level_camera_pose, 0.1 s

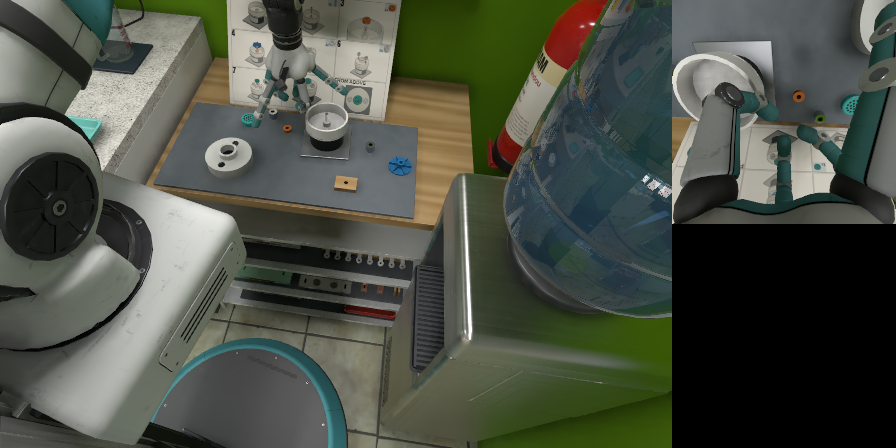R -86 602 741, 2 100 -1, -50 2 87, 32, tips 0 -24 132, 112 -37 129, 14 20 132, -14 19 133, -113 -37 129. Base. Camera 704, 1 83 55, 100 -2 0
R478651435502600499450502587032t500500500i500500500m500500500r500500500l500500500 B500500500

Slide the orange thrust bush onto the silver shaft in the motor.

R473656437502600498442503581032i501500500r500500499
